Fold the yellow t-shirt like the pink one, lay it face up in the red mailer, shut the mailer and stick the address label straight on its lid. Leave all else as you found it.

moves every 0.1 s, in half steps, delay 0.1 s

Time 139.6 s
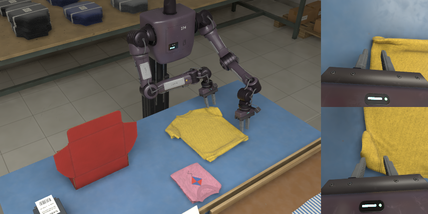C536 R579820687521595477416506445044e483775668 L620823631508598480417495445032e605760721

Le535466494
Le533466493
Le532464492
Le530462491
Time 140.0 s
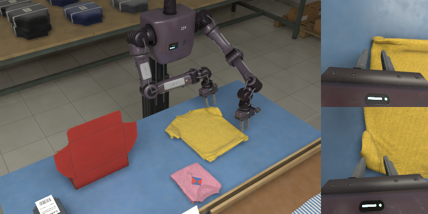C536 R579820687521595477416506445044e483776668 L620823631508598480417495445032e613753721

Le523466491
hold
hold
hold
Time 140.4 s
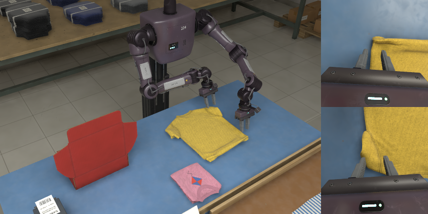C536 R579820686521595477416506445044e483775668 L620823631508598480417495445032e618747720

R515508510497500505500 L496508499
R531516518493500507500 L496518499
R531518518492502509500 L496522499499502502500
R520520513495502508500 L496520499
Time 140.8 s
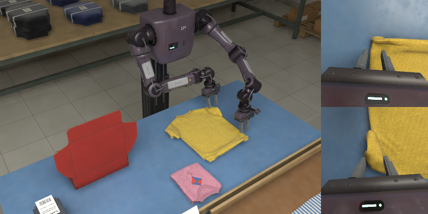C536 R584823689517595474416500445044e489774670 L620826631507598480416495445032e617748719

R510520507497500505500 L493518500
R499520502 L493516500
R496518499 L494516501
R496520499 L497516501
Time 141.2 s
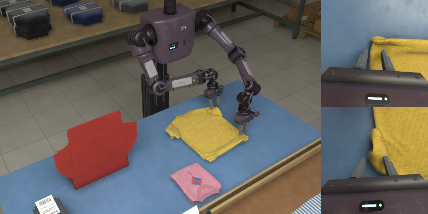C536 R586827690514595472416496446044e494773673 L619830631507598479416494446032e616749719

R499522502 L497514501
R499520502 L499512502
R497512501 L499506502
hold
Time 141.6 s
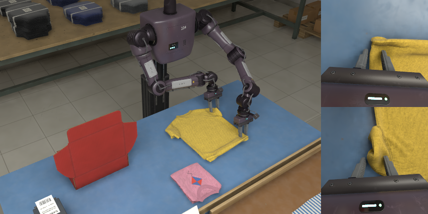C536 R586832690514595472416496446044e494774674 L619833630506598479416494446032e616750719

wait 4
R498498499
hold
hold
hold
R497498498500500500495 L496502499500500500495
R495498497500500500488 L496502499500500500490
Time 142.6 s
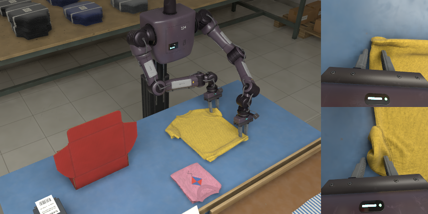C536 R586832690514595472416496446044e494774674 L619833630507598479416494446032e615750719

R492500497 L494502498
R492500497500500500485 L492500497500500500486
R492498497 L491500496
R492498497501500498494 L494500498500500500490
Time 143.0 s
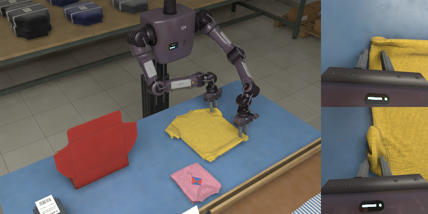C536 R585832689514595472416496446026e493774673 L618833630507598479416494446023e615750719

R494498498 L496500499
R494498498500500500493 L494500501500500500496
R494498498 L493500500
R493498496500500500496 L494502498500500500497
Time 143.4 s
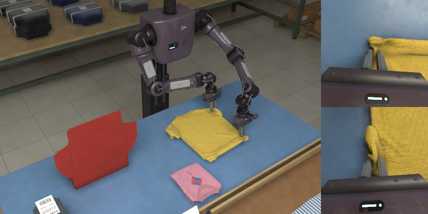C536 R584832689514595472416497446013e492774673 L617833629506598479416494446010e615750718

R493498496
R494500498500500500495 L496500499
R494500498 L494500498
R494498498
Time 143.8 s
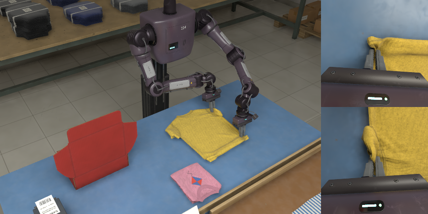C536 R583832688514595472416496446004e491774672 L617833629506598479416494446005e615750718

R494498498 L494500501
hold
L497500501501500498495
hold
